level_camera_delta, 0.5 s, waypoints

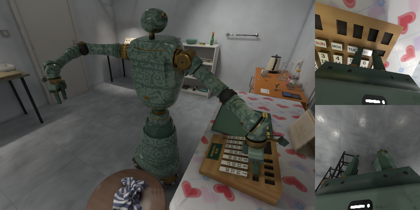R -631 445 890, 0 100 0, -1 0 100, 55. L 401 528 419, 21 97 -13, -51 0 -86, 30. Base. Camera 1369, 0 48 88, 100 1 0

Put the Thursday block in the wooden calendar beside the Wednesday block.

R500500500 L524466561501500502500
